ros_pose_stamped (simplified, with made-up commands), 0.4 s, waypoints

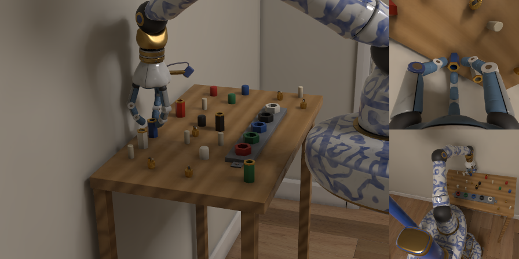R 621 -23 48, 6 0 -100, -9 100 0, 31, tips 0 -24 146, 20 12 147, -20 12 147. Base. Camera -12 1306 625, 34 -86 -38, -93 -35 -3
pose: {position: {x: 0.6209, y: -0.0225, z: 0.0478}, orientation: {x: -0.045, y: 0.999, z: 0.000, w: 0.029}}
gripper: {position: 0.0313}
thumb: {thumb_x: 0.0000, thumb_y: -0.0238, thumb_z: 0.1465}
index: {index_x: 0.0203, index_y: 0.0120, index_z: 0.1469}
middle: {middle_x: -0.0203, middle_y: 0.0118, middle_z: 0.1466}
base: {forward: 0.0000, left: 0.0000, turn_left: 0.000}

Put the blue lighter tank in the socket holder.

pose: {position: {x: 0.6218, y: -0.0235, z: 0.0354}, orientation: {x: -0.042, y: 0.999, z: 0.000, w: 0.029}}
gripper: {position: 0.0319}
index: {index_x: 0.0205, index_y: 0.0122, index_z: 0.1470}
middle: {middle_x: -0.0201, middle_y: 0.0113, middle_z: 0.1470}
base: {forward: 0.0000, left: 0.0001, turn_left: 0.000}
